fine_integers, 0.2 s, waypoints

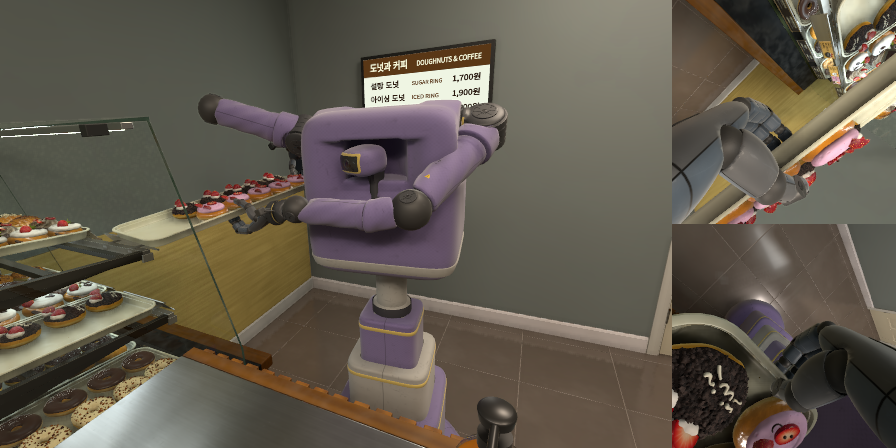R -103 -380 1199, 77 20 -60, -63 32 -70, 0, tips 17 36 104, 26 51 105, 7 51 105. L 252 -376 1176, -12 -90 41, 11 40 91, 42, tips 17 -12 106, 26 -69 107, 7 -69 107. Camera 1048 269 1422, -88 -38 -29, -38 92 -6
-10347,-37998,119937,-13950,17719,-4491,0,1689,3557,10434,2632,5101,10516,718,5097,10514,25222,-37637,117611,11481,-375,-1696,4174,1675,-1160,10590,2632,-6894,10669,718,-6894,10669

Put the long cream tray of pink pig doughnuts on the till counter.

-10446,-38044,120100,-14013,17520,-4534,0,1698,6240,8945,2632,3059,9358,718,4073,10140,25264,-37558,117571,11458,-387,-1642,3002,1674,-1615,10591,2632,-6143,10671,718,-6143,10671
